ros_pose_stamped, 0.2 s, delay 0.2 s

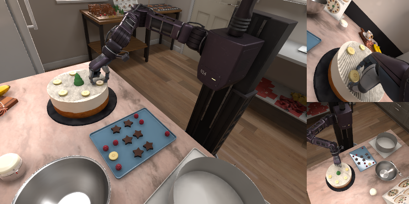R 546 -220 112, 3 0 -100, 100 -8 3, 25, tips 13 13 104, 13 66 105, 6 36 62, -8 34 56, -18 33 50. Base. Camera 705 366 527, -47 -59 -66, -83 54 11
pose: {position: {x: 0.5458, y: -0.2198, z: 0.1121}, orientation: {x: 0.736, y: 0.677, z: 0.011, w: 0.012}}
gripper: {position: 0.0249}
thumb: {thumb_x: 0.0126, thumb_y: 0.0134, thumb_z: 0.1040}
index: {index_x: 0.0129, index_y: 0.0655, index_z: 0.1054}
middle: {middle_x: 0.0055, middle_y: 0.0364, middle_z: 0.0622}
ring: {ring_x: -0.0079, ring_y: 0.0338, ring_z: 0.0556}
little: {little_x: -0.0182, little_y: 0.0326, little_z: 0.0499}
base: {forward: 0.0000, left: 0.0000, turn_left: 0.000}

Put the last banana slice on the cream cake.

pose: {position: {x: 0.5539, y: -0.1873, z: 0.1717}, orientation: {x: 0.692, y: 0.722, z: 0.013, w: 0.011}}
gripper: {position: 0.0254}
thumb: {thumb_x: 0.0127, thumb_y: 0.0129, thumb_z: 0.1040}
index: {index_x: 0.0130, index_y: 0.0659, index_z: 0.1054}
middle: {middle_x: 0.0055, middle_y: 0.0364, middle_z: 0.0623}
ring: {ring_x: -0.0079, ring_y: 0.0339, ring_z: 0.0558}
little: {little_x: -0.0181, little_y: 0.0326, little_z: 0.0499}
base: {forward: -0.0001, left: 0.0000, turn_left: 0.000}
